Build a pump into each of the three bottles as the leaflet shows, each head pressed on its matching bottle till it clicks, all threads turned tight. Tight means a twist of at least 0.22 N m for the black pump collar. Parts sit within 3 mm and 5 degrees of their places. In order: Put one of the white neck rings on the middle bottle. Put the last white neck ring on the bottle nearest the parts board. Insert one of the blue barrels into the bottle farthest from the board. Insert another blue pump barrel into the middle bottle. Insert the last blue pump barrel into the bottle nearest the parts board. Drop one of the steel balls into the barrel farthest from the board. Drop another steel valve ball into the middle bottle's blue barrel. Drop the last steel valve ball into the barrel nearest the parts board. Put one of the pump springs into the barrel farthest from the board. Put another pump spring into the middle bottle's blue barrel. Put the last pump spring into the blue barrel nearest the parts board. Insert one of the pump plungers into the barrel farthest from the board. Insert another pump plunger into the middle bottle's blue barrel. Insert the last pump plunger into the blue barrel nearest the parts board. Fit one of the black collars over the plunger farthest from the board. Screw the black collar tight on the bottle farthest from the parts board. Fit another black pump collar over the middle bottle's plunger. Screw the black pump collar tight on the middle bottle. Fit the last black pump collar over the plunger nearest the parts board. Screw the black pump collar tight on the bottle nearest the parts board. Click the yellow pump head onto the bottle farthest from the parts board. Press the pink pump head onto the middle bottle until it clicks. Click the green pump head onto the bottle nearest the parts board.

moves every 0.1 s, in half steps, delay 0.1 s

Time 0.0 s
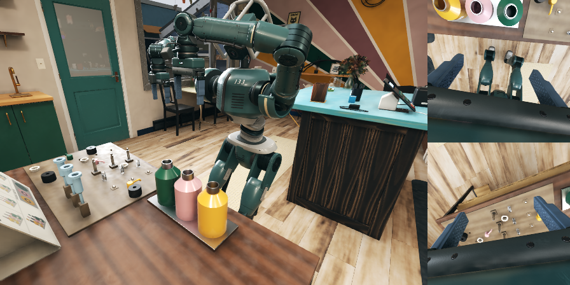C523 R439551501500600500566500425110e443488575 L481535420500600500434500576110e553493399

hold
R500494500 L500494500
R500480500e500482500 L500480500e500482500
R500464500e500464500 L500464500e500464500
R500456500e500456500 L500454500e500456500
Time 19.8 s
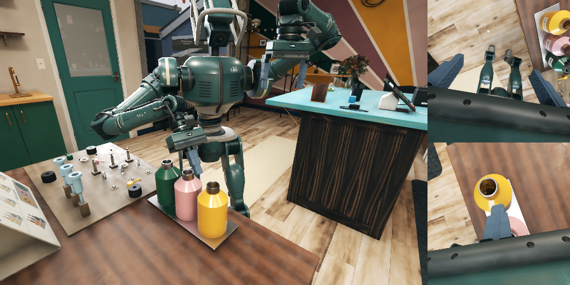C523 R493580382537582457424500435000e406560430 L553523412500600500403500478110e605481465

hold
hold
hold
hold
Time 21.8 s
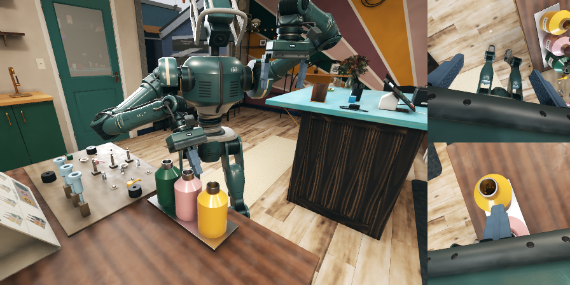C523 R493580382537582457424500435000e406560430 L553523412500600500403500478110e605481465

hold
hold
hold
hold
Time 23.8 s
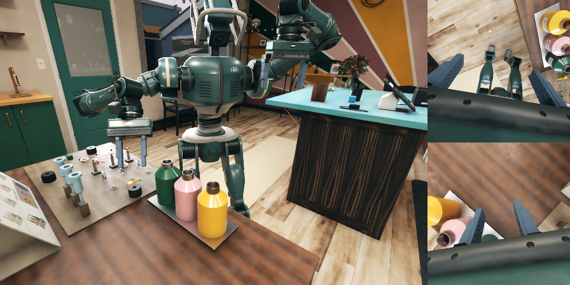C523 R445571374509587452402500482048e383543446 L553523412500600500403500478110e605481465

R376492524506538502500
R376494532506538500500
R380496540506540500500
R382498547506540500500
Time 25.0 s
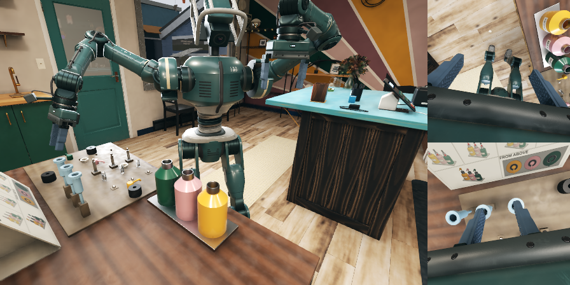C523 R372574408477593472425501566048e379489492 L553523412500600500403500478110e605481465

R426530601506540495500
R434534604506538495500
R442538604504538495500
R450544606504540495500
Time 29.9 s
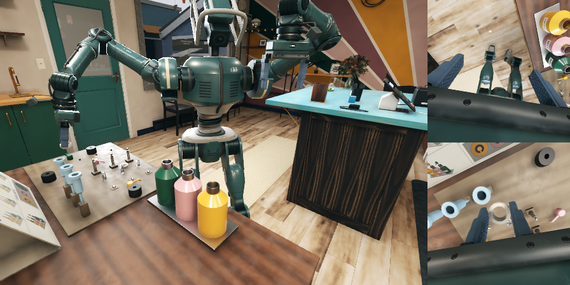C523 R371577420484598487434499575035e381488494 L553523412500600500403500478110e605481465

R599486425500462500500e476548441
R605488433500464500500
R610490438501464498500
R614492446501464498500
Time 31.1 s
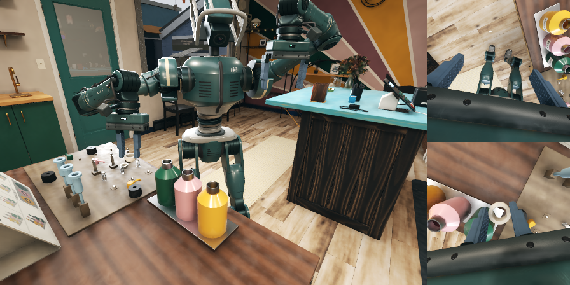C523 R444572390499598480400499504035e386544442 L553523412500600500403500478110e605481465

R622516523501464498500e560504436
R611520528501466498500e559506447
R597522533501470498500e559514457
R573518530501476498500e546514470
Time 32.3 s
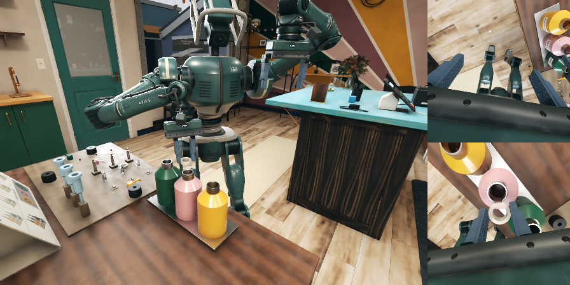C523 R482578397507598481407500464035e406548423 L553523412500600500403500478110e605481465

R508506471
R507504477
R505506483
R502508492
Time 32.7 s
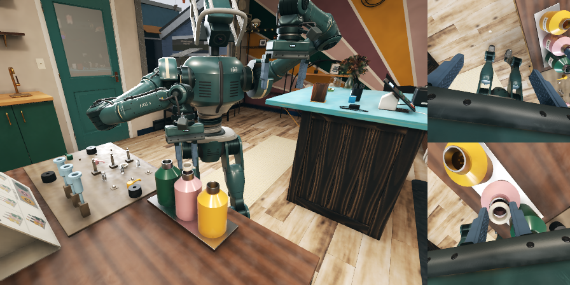C523 R484580391507598481407500465035e409548421 L553523412500600500403500478110e605481465

R501512498
R500516500
R500518500
hold
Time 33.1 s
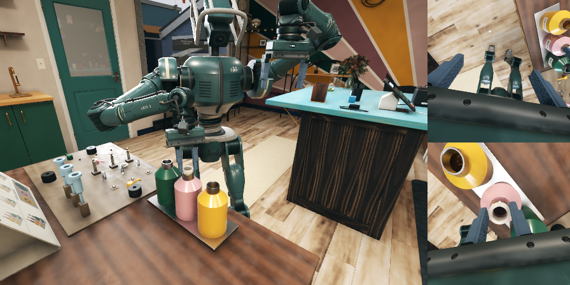C523 R484582391507598481407500464035e409549421 L553523412500600500403500478110e605481465

hold
hold
L513526500505492506500
L525552499509484513500
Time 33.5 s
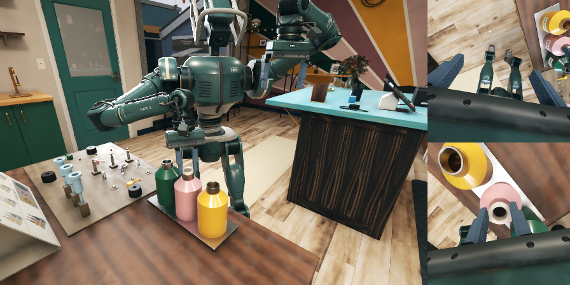C523 R484583391507598481407500465035e409550422 L553523412499600500403499477110e605481465

L538574497511478518500
L543586496513476519500
L545590496513474520500e544552515
L542590498513474520500
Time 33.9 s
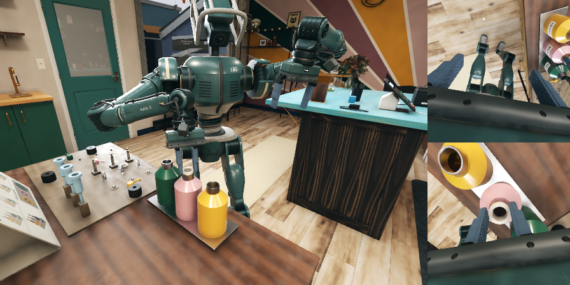C523 R484583391507598481406500465035e409550422 L561540411486599508408490461110e614491466

R500502500 L542590500513472520500
L540592499515472521500
L539592503515474521500
L536592506513474520500e527550521
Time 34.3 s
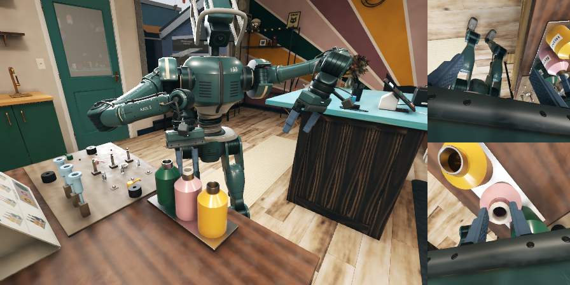C523 R484583391507598481407500465035e409550422 L570559411468594514421482441110e622503469

L531592509513474520500
L528594512513474520500
L527596514513474519500
L524596517513472519500
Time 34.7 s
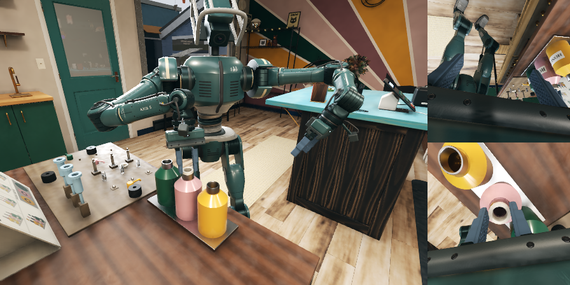C523 R484583391507598481407500465035e409550422 L577580413452586515437478425110e628514473

L519596520515472521500
L516594523515474521500e508548517
L514592525513474520500e506546516
L511592528513472520500e504550516
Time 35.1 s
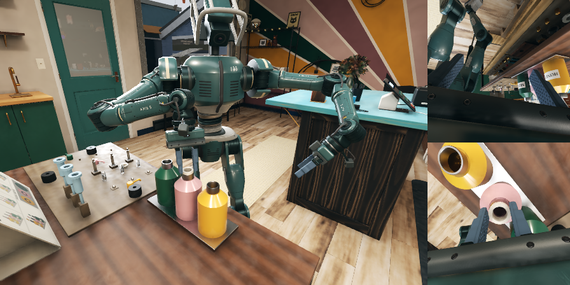C523 R484583391507598481407500465035e409549422 L581600418436576513457479412110e630526477

L508594529513472520500e500554513
L506592529513474520500
L507594531513474519500
L508592529513474519500
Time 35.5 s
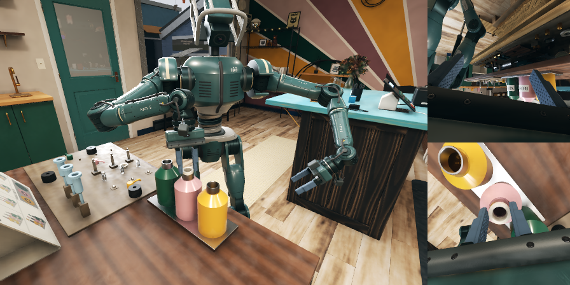C523 R484583391507598481407500465035e409550422 L583621424423564506479484404110e630538480

L508592529513472520500
L508592529513472520500
L506588529513474519500
L507580525511478518500
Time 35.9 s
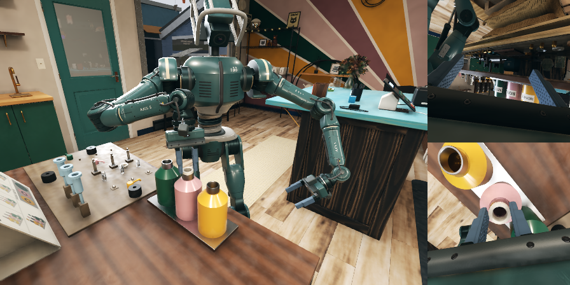C523 R484583391507598481407500465035e409550422 L585641431414551496501493400110e626553482

L506564521509482513500
L504546514506486508500
L502524507503492505500
hold
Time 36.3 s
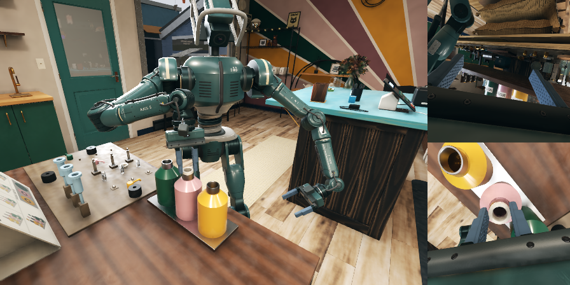C523 R484583391507598481407500465035e409550422 L586653435411544488513500401110e618567482

hold
hold
L514486475499488502500
L525470449496472505500
L536458434493462508500e516484509
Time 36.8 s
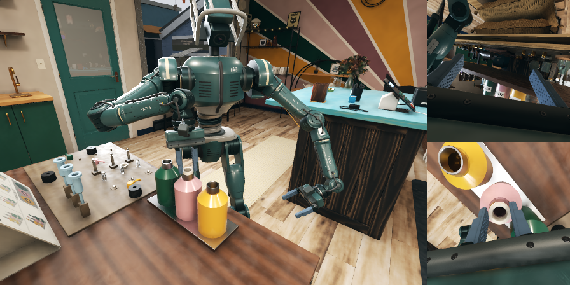C523 R484583391507598481407500465035e409550422 L587652433411543484517500401110e618568482

L540454428493458510500
L543452423493458510500
L545452424493456510500
L545452424493456510500
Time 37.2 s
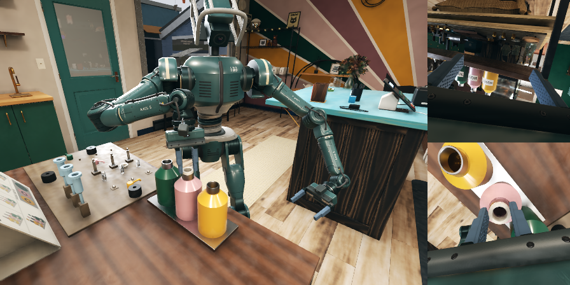C523 R484583391507598481407500465035e409550422 L595643417417536457545497411110e621565485

L547454426493456510500
L546454428493456510500
L545456432495458511500
L535464446495468509500
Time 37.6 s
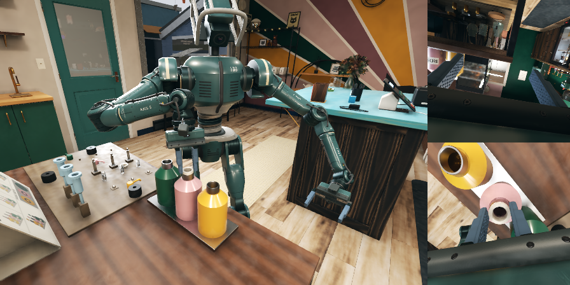C523 R484583391507598481407500465035e409550422 L605632401434527430572498431110e623563488

L526474462496476505500e506494502
L514486479498486501500
hold
hold
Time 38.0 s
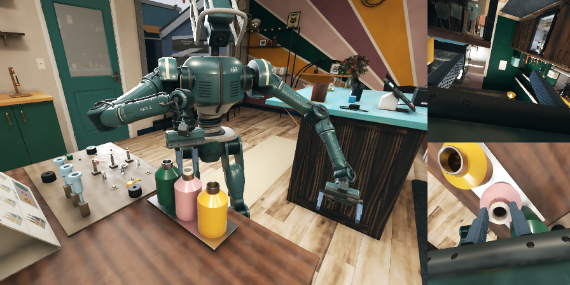C523 R484583391507598481407500465035e409550422 L611627392446522419584500445110e624562489

hold
L498482508513504491500
L495464517526506483500
L497452524532506476500
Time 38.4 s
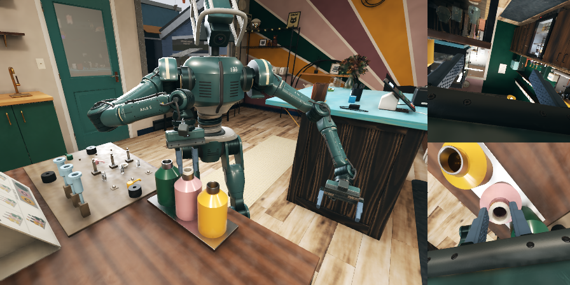C523 R484583391507598481406500465035e409550422 L610624393446529421583500444110e626559490

L494452527534508477500
L496450528534508477500
L495450530535508475500
L498450529535508475500e512418503
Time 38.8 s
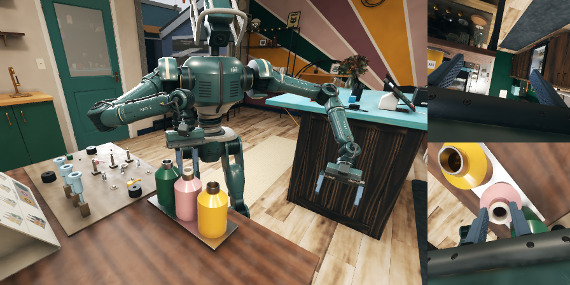C523 R484583391507598481407500465035e409550422 L609613399450557434580499439110e635539495

L498448529536508477500e507432504
Re500502500 L498450529536508477500e503444503
L500450529536506475500e500456500
L500448529537506473500e499468498
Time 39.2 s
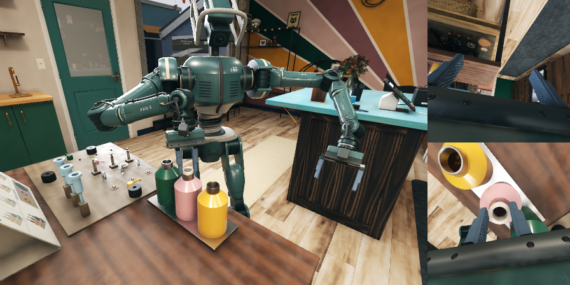C523 R484583391507598481407500465035e409550422 L609602405460579453576500435110e636524497

L502446530535508473500e498478493
L502446530535508475500e496476486
L500444529536508475500e493470475
L499442531536508475500
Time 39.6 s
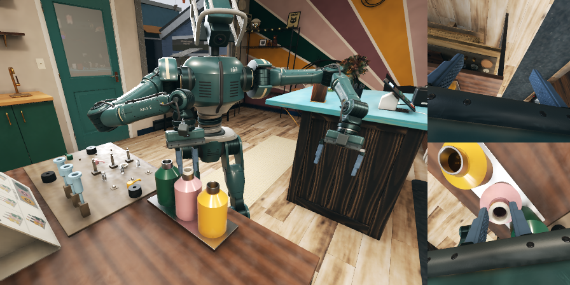C523 R484583391507598481407500465035e409550422 L609590412475594476573502432110e636518496

L499442531536508475500
L499442531536506475500
L499440531536506475500
L499440531536508475500
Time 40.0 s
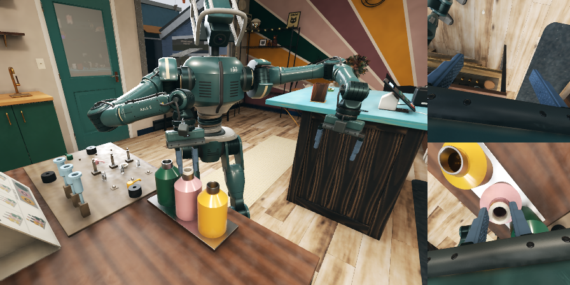C523 R484583391507598481407500465035e409550422 L609578418493600502570506429110e633511490

L500440529536508477500
L500438529536508477500
L500438529536508477500e470458460
L498444527531506478500e469458464
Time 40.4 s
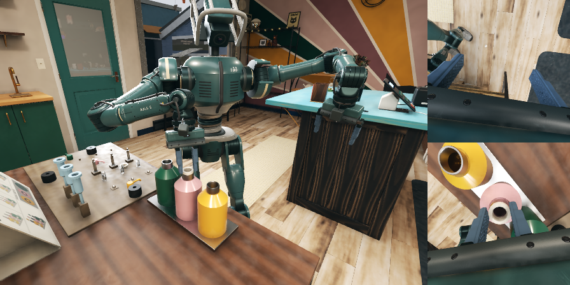C523 R484583391507598481407500465035e409550422 L610565425512596527568512428110e629503481

L498452520526506483500e471460473
L499474512515504490500
L501492504
hold
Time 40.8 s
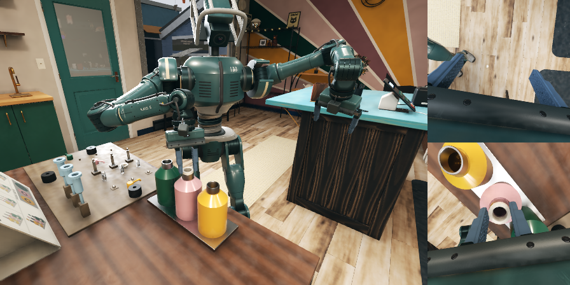C523 R484583391507598481407500464035e409550422 L609557428523589540567515427110e623495476

hold
L482502497486496511500
L466504494472494519500
L460504493464494523500
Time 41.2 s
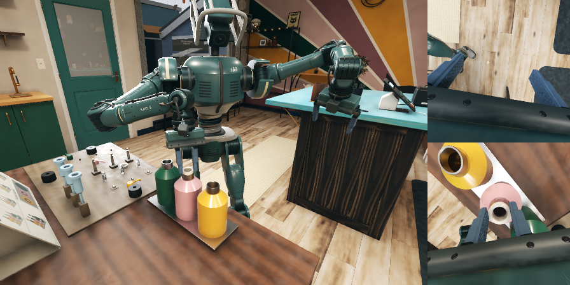C523 R484583391507598481407500464035e409550422 L607557428518592534567514427110e624495477

L460504493466494523500
L460504493466494523500
L461502491466494523500
L463500491466494523500
